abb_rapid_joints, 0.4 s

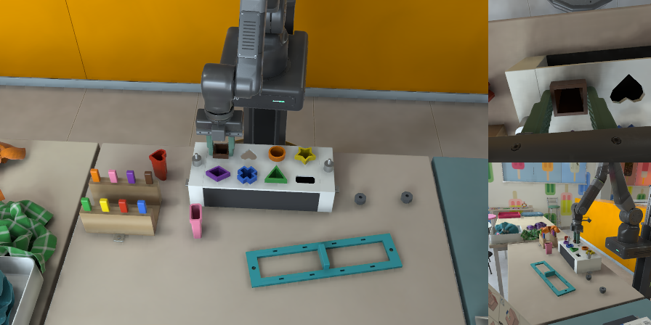R joints 1 36 111 0 33 -3, 428 -71 91, 0 0 -100, -5 100 0, 39. Torso joints 488. Base. Camera 1396 104 1125, -67 -8 -74, -11 99 0
MoveAbsJ [0.8,36.4,111.0,-0.2,32.5,-3.4], vmax, fine, tool0;
g_MoveTo 39.1;
Set_torso [488.3];
Set_base [0.0,0.0,0.0];

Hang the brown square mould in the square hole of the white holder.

MoveAbsJ [0.9,36.4,110.9,0.0,32.5,-3.7], vmax, fine, tool0;
g_MoveTo 54.1;
Set_base [-0.2,0.1,0.0];
